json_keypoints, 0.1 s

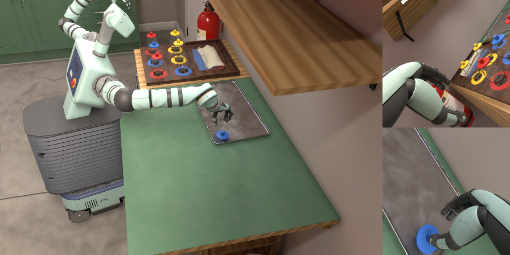R 530 -590 78, 0 1 -100, 99 17 0, 37, tips 13 15 104, 18 64 105, 3 64 105. L 396 386 222, 34 -25 -91, -73 53 -42, 52, tips 13 -7 105, 18 -71 106, 4 -72 106. Base. Camera 3 -1502 943, 30 70 -65, 92 -40 0
{"right": {"points": [529.6, -590.7, 198.5, 501.4, -594.7, 78.5, 557.7, -585.1, 78.5], "thumb": [12.8, 14.6, 104.5], "index": [17.9, 64.1, 105.4], "middle": [3.2, 64.4, 105.1]}, "left": {"points": [354.6, 416.0, 330.9, 369.4, 405.4, 206.9, 421.9, 367.0, 237.3], "thumb": [12.5, -7.1, 104.6], "index": [17.9, -71.4, 105.9], "middle": [3.5, -71.6, 105.6]}, "base": [0.0, 0.0, 0.000]}

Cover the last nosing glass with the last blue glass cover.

{"right": {"points": [533.3, -605.5, 176.8, 504.8, -610.2, 56.9, 560.9, -600.7, 56.7], "thumb": [12.1, 14.3, 104.5], "index": [17.8, 64.4, 105.3], "middle": [3.3, 64.3, 105.1]}, "left": {"points": [354.7, 416.1, 330.8, 369.4, 405.5, 206.9, 422.0, 367.1, 237.2], "thumb": [12.6, -6.8, 104.6], "index": [17.9, -71.5, 105.9], "middle": [3.6, -71.8, 105.6]}, "base": [0.0, -0.1, 0.000]}
